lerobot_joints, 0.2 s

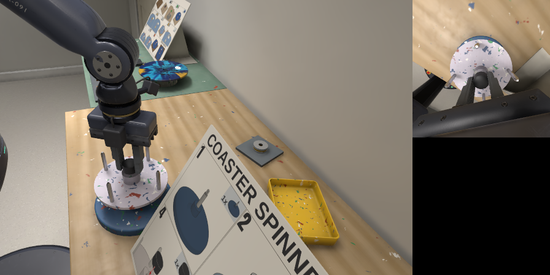R joints 20 33 98 0 49 -76, 443 -140 118, 0 0 -100, 83 -56 0, 29. Torso joints 547. Base. Camera 408 -563 496, 34 72 -60, 92 -39 6
{"j1.pos": 20.0, "j2.pos": 32.8, "j3.pos": 98.0, "j4.pos": -0.1, "j5.pos": 49.1, "j6.pos": -76.1, "grip.pos": 26, "t1.pos": 546.9, "forward.pos": 0.0, "left.pos": 0.0, "turn_left.pos": 0.0}

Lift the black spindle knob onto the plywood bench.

{"j1.pos": 20.0, "j2.pos": 32.6, "j3.pos": 97.8, "j4.pos": -0.1, "j5.pos": 49.7, "j6.pos": -103.5, "grip.pos": 15, "t1.pos": 547.2, "forward.pos": 0.0, "left.pos": 0.0, "turn_left.pos": 0.0}
